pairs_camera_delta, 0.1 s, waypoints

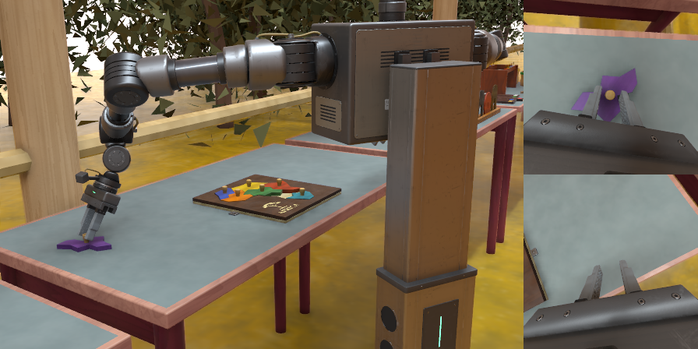R 415 -120 2027, -30 72 63, 78 -19 59, 32. L -454 153 1482, -36 93 -10, -66 -18 73, 32. Base. Camera 558, -2 -97 -26

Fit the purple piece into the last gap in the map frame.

R: position x=+0 y=-1 z=+0 | L: position x=+1 y=+1 z=+1 rotation rx=-0.1 ry=+0.3 rz=+0.0 | base forward=+0 left=+0 turn_left=+0.0
